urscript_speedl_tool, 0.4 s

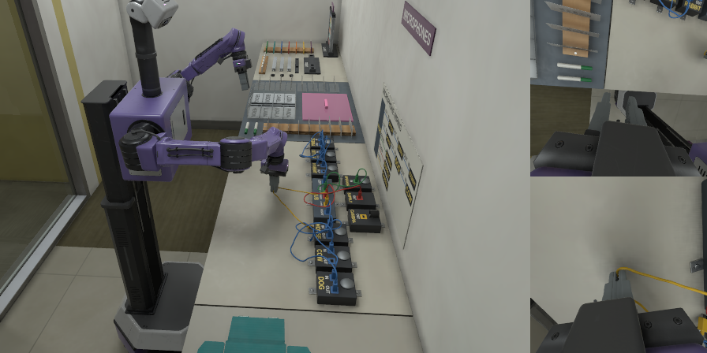R 34 913 1337, 0 100 0, 97 0 -26, 3. L -89 688 1811, 19 96 -23, -12 -21 -97, 28. Base. Camera 951, 0 54 84, 100 0 0

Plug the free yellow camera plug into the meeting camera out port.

speedl(in_tool([-0.006, 0.002, 0.013, 0.00, -0.01, -0.25]), a=5) # right
rq_move(255) # right
speedl(in_tool([0.000, 0.000, 0.000, 0.00, 0.00, 0.00]), a=5) # left
rq_move(180) # left
set_base([0.000, 0.000, 0.000])
